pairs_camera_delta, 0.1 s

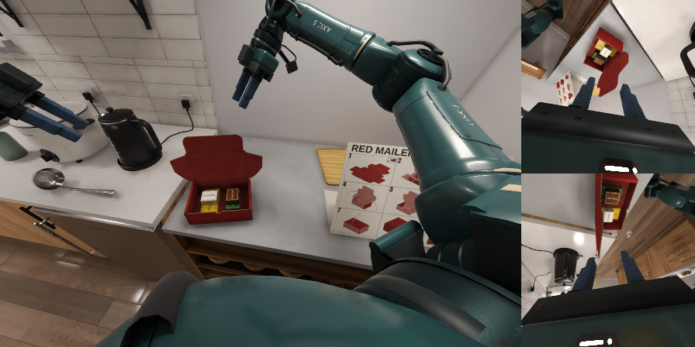R -54 -199 467, -49 77 41, 41 62 -67, 45. L -384 -94 361, 51 45 74, -41 -62 66, 46. Base. Head -24 44. Camera 1431, 0 -72 -69

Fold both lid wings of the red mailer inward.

R: position x=+0 y=+0 z=+0 rotation rx=+0.0 ry=+0.0 rz=+0.0 | L: position x=+0 y=+0 z=+0 | base forward=+13 left=+31 turn_left=-5.6
